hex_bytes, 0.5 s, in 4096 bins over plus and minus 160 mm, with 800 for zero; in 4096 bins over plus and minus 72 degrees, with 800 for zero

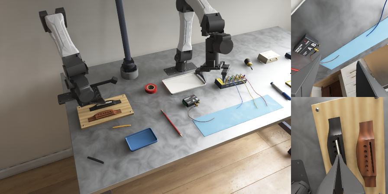R -197 657 671, 17 97 17, 41 8 -91, 2. L 315 576 726, 12 93 -36, 88 -27 -39, 75. Camera 699, 0 68 73, 100 0 0

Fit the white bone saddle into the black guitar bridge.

80E82F8098218117F5FFF800800800800800800000
